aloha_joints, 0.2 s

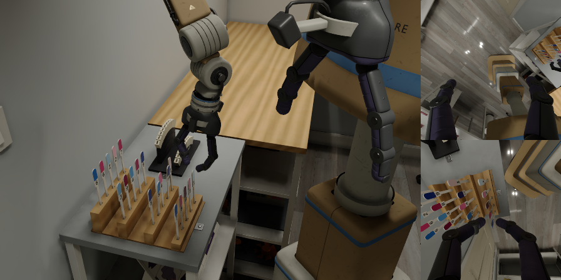R joints 91 26 -126 120 -61 -24 61, 315 -238 207, 15 -6 -99, -47 87 -12, 18, tips 0 -18 146, 0 17 146. L joints 135 18 -108 96 -84 41 -106, 369 178 536, 0 0 -100, 0 -100 0, 126, tips 0 75 146, 0 -74 147. Torso joints 721. Base. Camera 672 441 770, -43 -72 -54, -87 50 2
[2.351, 0.316, -1.879, 1.679, -1.462, 0.724, -1.855, 1.00, 0.000, 0.075, 0.146, 0.000, -0.074, 0.147, 1.592, 0.455, -2.196, 2.090, -1.073, -0.425, 1.068, 0.15, 0.000, -0.018, 0.146, 0.000, 0.017, 0.146, 0.721, 0.000, 0.000, 0.000]

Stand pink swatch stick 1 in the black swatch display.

[2.348, 0.317, -1.879, 1.684, -1.460, 0.720, -1.851, 1.00, 0.000, 0.075, 0.146, 0.000, -0.074, 0.147, 1.525, 0.772, -2.173, 2.090, -0.929, -0.467, 0.571, 0.15, 0.000, -0.018, 0.146, 0.000, 0.017, 0.146, 0.723, 0.000, 0.000, 0.000]
